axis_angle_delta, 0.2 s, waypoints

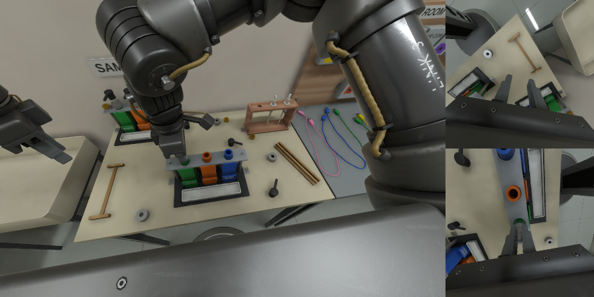R 370 70 959, 0 0 -100, -100 -7 0, 11. L 364 327 1037, 0 0 -100, 76 65 0, 33. Base. Camera 122 -11 1316, 58 -9 -81, -15 -99 0

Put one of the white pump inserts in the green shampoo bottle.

right position: 0.0 0.0 0.0; gripper: 2.6
left position: 0.0 0.0 0.0
base: 0.0 0.0 0.0
